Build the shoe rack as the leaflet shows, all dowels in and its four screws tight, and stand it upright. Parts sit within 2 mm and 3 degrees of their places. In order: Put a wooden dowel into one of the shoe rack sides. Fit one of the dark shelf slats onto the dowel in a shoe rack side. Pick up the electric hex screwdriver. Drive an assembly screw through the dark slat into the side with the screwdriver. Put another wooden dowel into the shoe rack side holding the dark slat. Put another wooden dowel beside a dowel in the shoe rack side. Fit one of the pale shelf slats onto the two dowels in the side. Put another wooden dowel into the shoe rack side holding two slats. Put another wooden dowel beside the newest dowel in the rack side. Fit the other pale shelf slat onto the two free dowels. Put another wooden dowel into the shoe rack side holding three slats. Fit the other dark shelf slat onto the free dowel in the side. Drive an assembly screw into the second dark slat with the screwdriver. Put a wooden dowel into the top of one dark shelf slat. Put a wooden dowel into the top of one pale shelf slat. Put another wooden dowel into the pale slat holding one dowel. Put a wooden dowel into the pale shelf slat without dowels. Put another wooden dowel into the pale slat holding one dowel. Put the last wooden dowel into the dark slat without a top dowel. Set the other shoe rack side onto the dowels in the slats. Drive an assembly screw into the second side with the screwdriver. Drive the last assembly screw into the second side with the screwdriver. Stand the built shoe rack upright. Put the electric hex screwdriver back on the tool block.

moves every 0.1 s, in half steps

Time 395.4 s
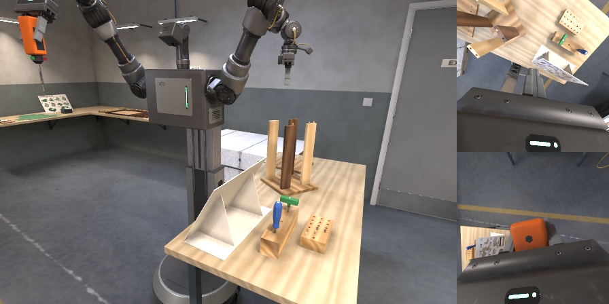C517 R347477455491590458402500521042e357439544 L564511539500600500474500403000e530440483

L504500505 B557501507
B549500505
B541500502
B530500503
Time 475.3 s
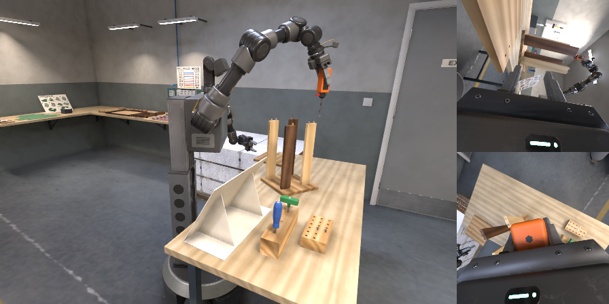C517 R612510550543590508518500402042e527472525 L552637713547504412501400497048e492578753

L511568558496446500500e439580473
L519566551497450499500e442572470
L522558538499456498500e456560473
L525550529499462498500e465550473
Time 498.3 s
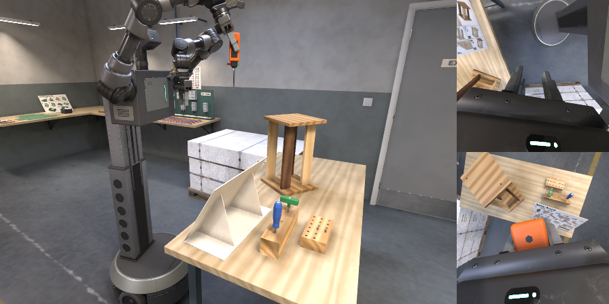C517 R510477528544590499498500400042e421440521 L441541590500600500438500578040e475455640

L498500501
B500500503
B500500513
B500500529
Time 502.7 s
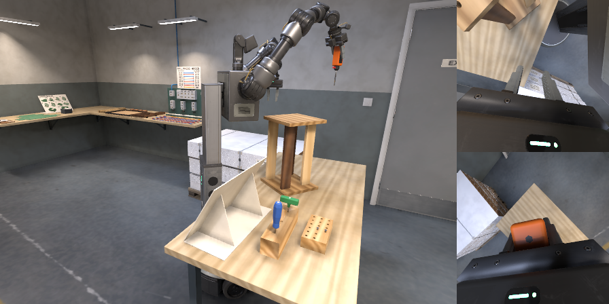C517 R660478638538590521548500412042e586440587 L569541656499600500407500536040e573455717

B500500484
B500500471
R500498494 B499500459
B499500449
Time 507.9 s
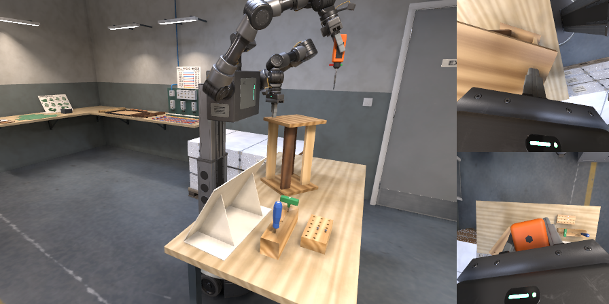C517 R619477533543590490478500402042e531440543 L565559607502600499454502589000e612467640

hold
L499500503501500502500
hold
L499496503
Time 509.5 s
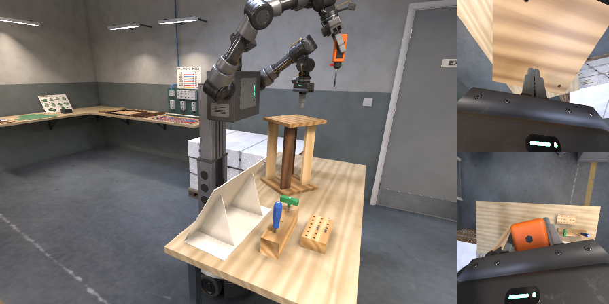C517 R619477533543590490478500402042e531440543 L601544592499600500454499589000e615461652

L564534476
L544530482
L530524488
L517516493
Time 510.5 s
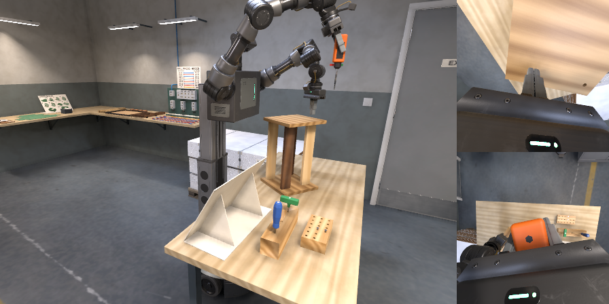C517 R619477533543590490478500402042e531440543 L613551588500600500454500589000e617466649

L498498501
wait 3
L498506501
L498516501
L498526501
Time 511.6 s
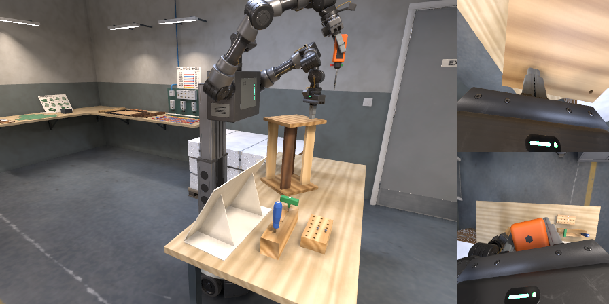C517 R619477533542590490478500402042e531440543 L613557588500600500454500589000e619471647

L498526501
L498550501
L498572501503500501500
L497574503
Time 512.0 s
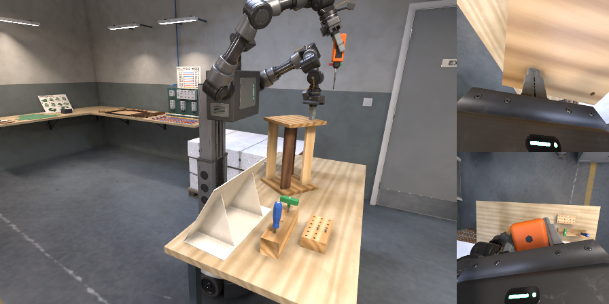C517 R618477534543590490478500402042e531439543 L613559587501600498454502589000e620472647

L507502495500500500500
hold
hold
hold
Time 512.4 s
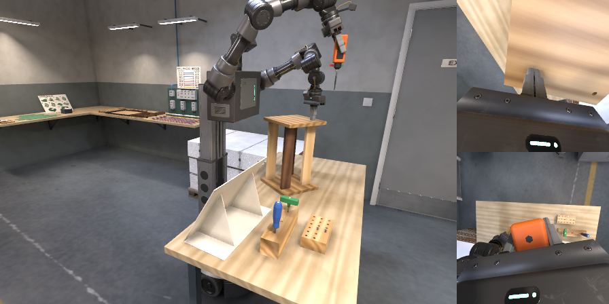C517 R619478532542590491478500402042e531440543 L614559587501600499454502589000e620471647

hold
R498504496 L499498503
R498516490e487498479 L497492503501500502500
R492532481e478500462 L497484503503500501500
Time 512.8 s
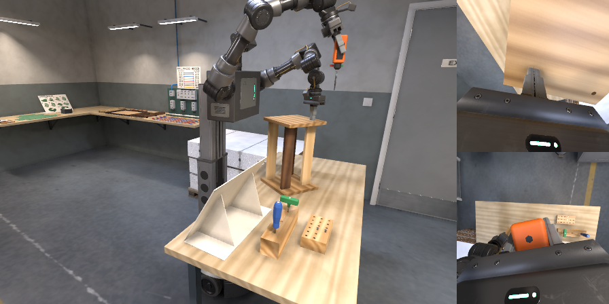C517 R619479532542590490478500402042e530440541 L613558587501600498454502589000e620471648

R487546473e474506446 L494476502
R480562463500502500500 L493478503
R479576454 L494482502501500502500
R480590450 L498486501
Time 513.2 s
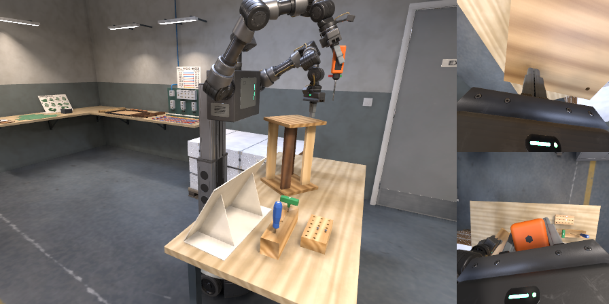C517 R616491525543590490477500403042e525443529 L612554588500600499454501589000e618469648

R480600446500502500500 L500490500
R478602442 L501494502
R476600443502502499500
R474602442
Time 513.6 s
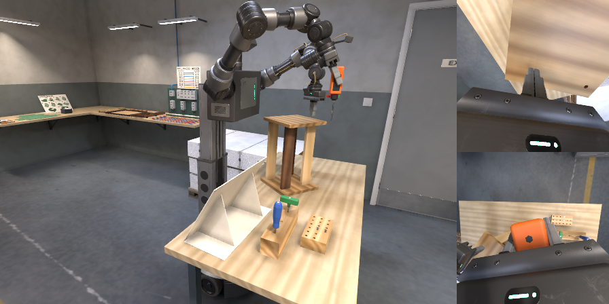C517 R613509515543590489476500403042e521453512 L613553588500600500454500589000e618468649

R475604443500502500500
R476604441e484554444
R476604443500502500500e484554450
R476602443500502500500e483556453
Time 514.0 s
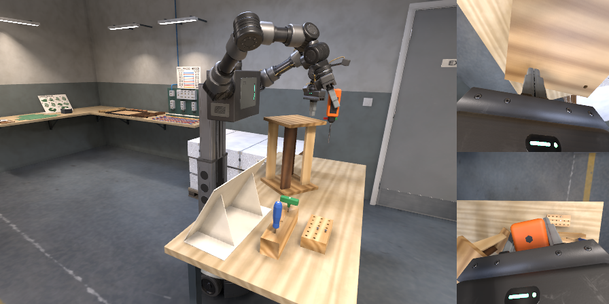C517 R608530503543590489475500403042e517464500 L613553588500600499454500589000e618468649

R476602443500502500500e484560455
R476602441500504500500
R476604441
R476604441
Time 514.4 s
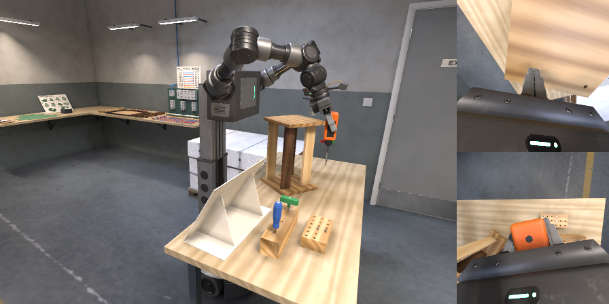C517 R603554490542590488473500404042e514477491 L613553588500600499454500589000e618468649

R476602443500502500500e483584459
R476602443
R476602443500502500500
R476600443500502500500e486578476
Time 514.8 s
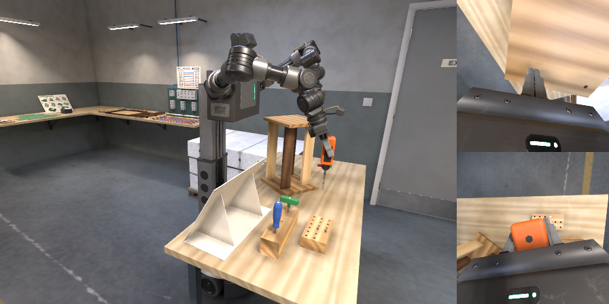C517 R599575478542590488472500404042e511493484 L613553588500600500454500589000e618468649

R478596446
R480586450499502498500
R483574457499502498500
R487554469
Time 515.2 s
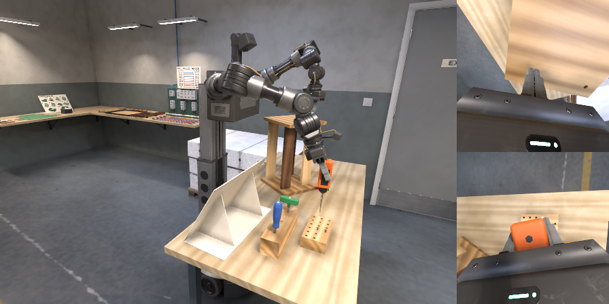C517 R595593468542590487470500404042e509506481 L613553588500600500454500589000e618468649

R492538480
R495522487
R497514493
hold
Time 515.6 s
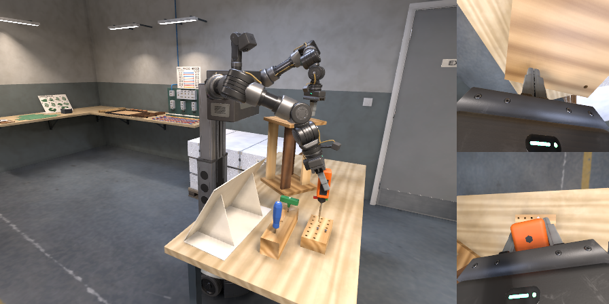C517 R593600464542590487470500405042e508510480 L613553588500600500454500589000e618468648

R498500501
hold
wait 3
R501496502
R503498503
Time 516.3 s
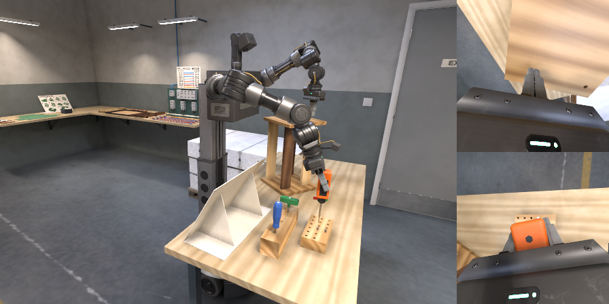C517 R593600464542590487470500405042e508511480 L613553588500600500454500589000e618468648

R505498502 L501500502
hold
R501496502
hold
hold
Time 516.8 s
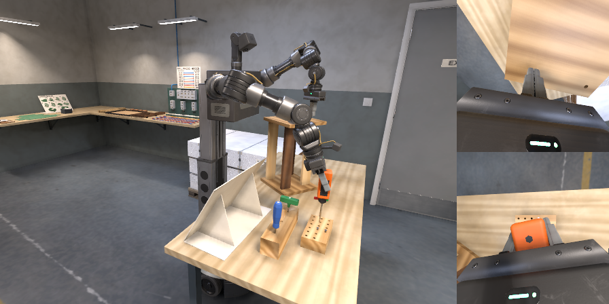C517 R594600464542590487470500405042e509511480 L613553588500600500454500589000e618468649

R496506502500502500500
R496516500
R493524499
R495524498
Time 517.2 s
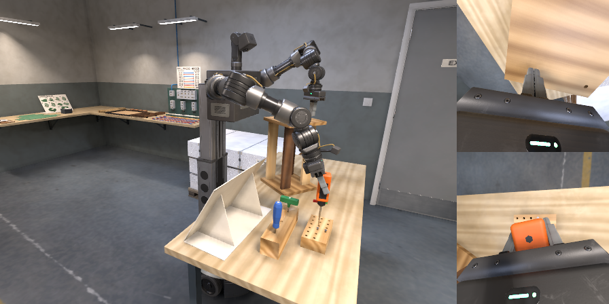C517 R593604464542590487469500405042e509512480 L613553588500600500454500589000e618468649

R496520500
R498514501
R500510500
R498510501
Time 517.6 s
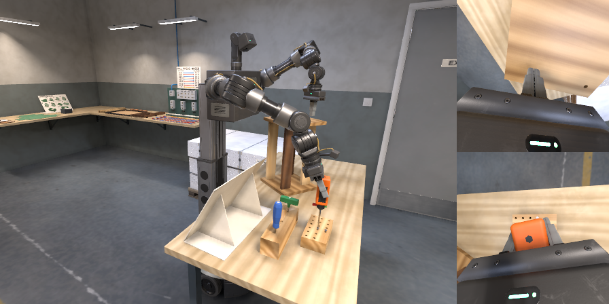C517 R593607464542590487469500405042e510515480 L613553588500600499454500589000e618468649

R498508501
hold
R498502501e503494501
R498494501e503488501
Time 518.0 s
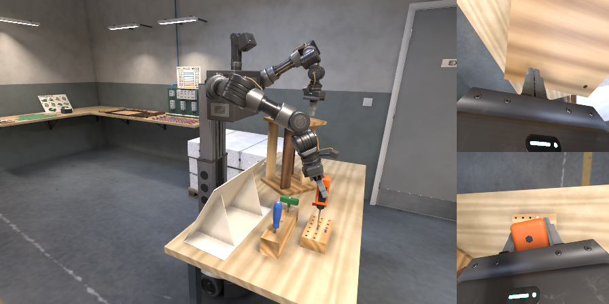C517 R593606464542590486470500405042e510514480 L613553588500600499454500589000e618468649

R500482500
R500468500
R499456503
R499452503
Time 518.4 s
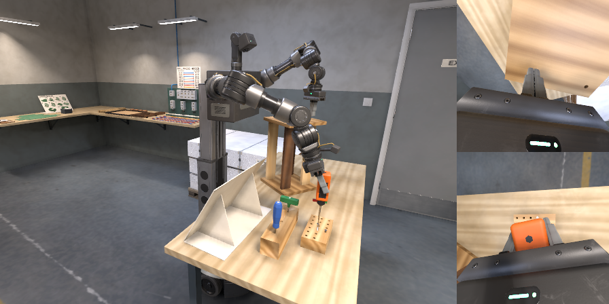C517 R593601464542590487469500405042e509511480 L613553588500600500454500589000e618468649

R499450503
R500454500
R500462500
R500470500
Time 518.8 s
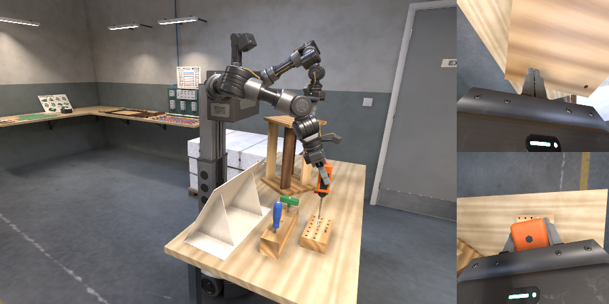C517 R593593464542590487469500405042e507507480 L613553588500600500454500589000e618468649

R498478501
R499484503
hold
hold
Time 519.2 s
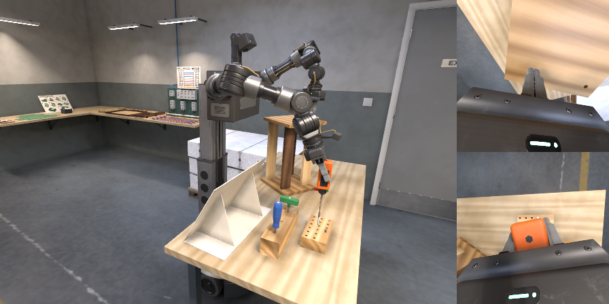C517 R593590464542590487469500405042e506506480 L613553588500600500454500589000e618468649

R500496500
hold
hold
R497492508498498501500
R495484515498496501500
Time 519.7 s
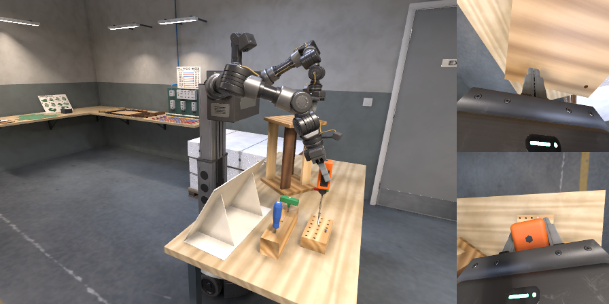C517 R593590464542590487470500405042e506505480 L613553588500600500454500589000e618468649

R491472530496492502500
R487460542494488502500e483470501
R486444555494484502500e484462502
R483430565494482502500e483454505
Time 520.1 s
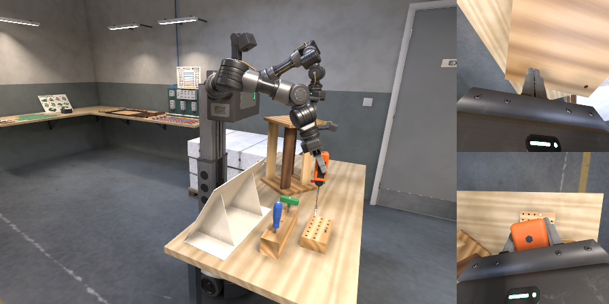C517 R591583471542590487477496403042e503500480 L613553588500600500454500589000e618468649

R484420571494480502500e483452507
R484412578495480504500e487448510
R487406579497480503500e488442513
R490402580499478503500
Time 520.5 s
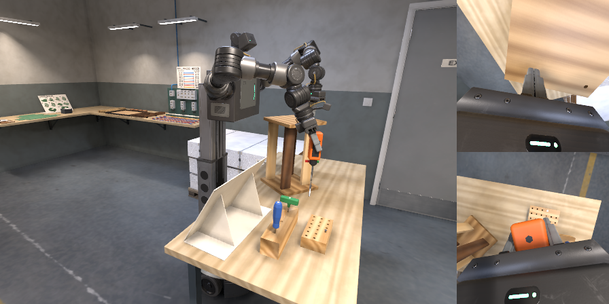C517 R588569484542590489489493401042e500490482 L613553588500600500454500589000e618468648

R490400582501478502500
R491398584501480502500
R491400584501480502500
R493402583501480502500e503438529
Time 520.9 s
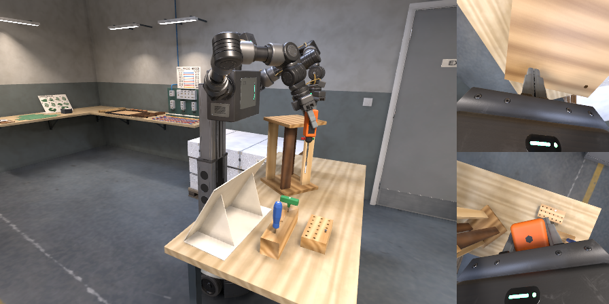C517 R586547502542591495504493400042e499479486 L613553588500600500454500589000e618468648

R496402584501480502500e505436533
R496404584503480501500e505438534
R494406587505480502500e505444534
R493406589504480500500e506446536
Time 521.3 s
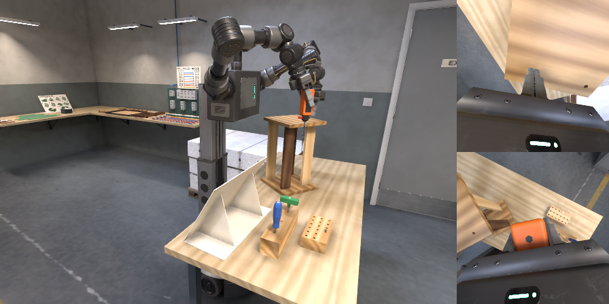C517 R585529518541591502518494402042e500467492 L613553588500600500454500589000e618468648

R495410593504480500500e507446538
R495414597504480500500e510448541
R495420604504478500500e513452542
R495426608504476500500e515456541
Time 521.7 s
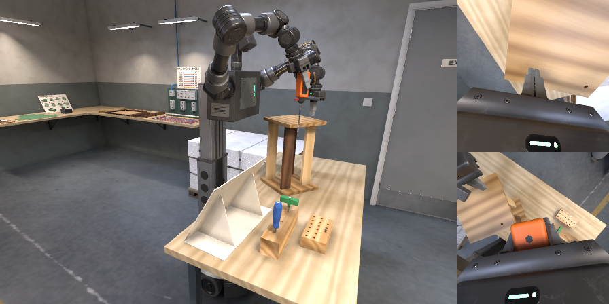C517 R584512537540591510531497405042e502457500 L613553588500600500454500589000e618468648

R495438614506476500500e519460540
R492452618506476500500e521466537
R490476612504476498500e526476531
R490494601504478498500e530486525
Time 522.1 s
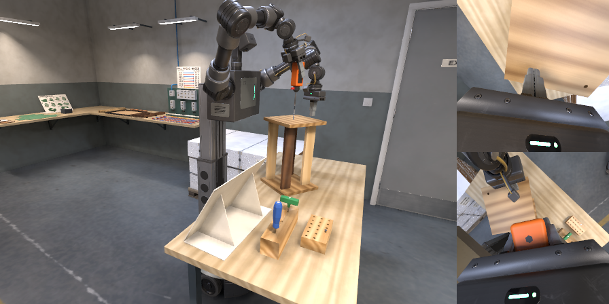C517 R583503556539590518544499410042e506450508 L613553588500600500454500589000e618468648

R492510581504482498500e528494516
R493514561502486499500
R495514541502490499500
R496510528
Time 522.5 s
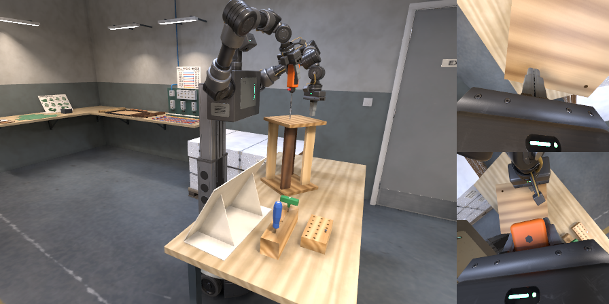C517 R581505572537590523555499416042e511449510 L613553588500600500454500589000e618468648

R497504514
R498500505500498500500
hold
hold
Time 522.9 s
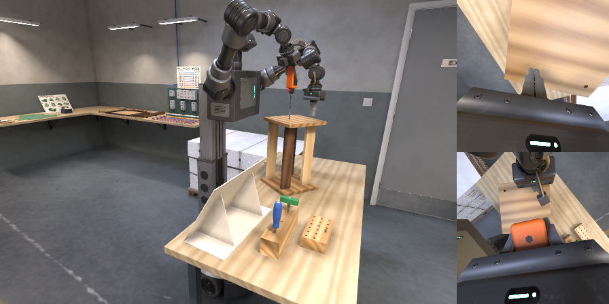C517 R581506574537590524556500417042e512450510 L613553588500600500454500589000e618468648

hold
hold
R495504498
R491510495501500502500
R493512494
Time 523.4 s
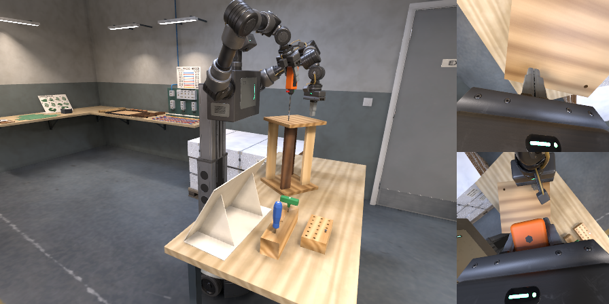C517 R580508573536590525556500417042e512450510 L613553588500600499454500589000e618468648

R497510497
R498510501
R498512501
R498510501
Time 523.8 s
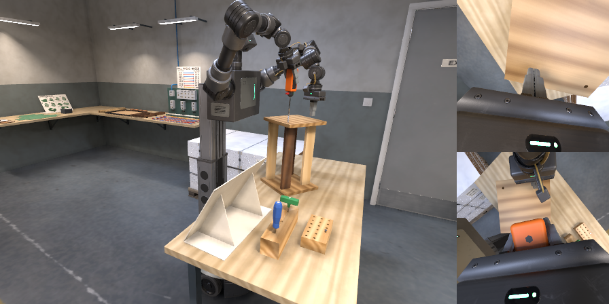C517 R580510573536590525556500417042e512451509 L613553588500600500454500589000e618468648

R500508500
hold
hold
hold
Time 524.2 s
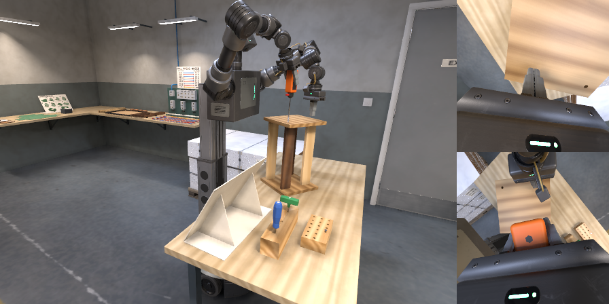C517 R580511573536590525556501417042e513452508 L613553588500600500454500589000e618468648

R498504501
R498512501
R498524501
R498532501
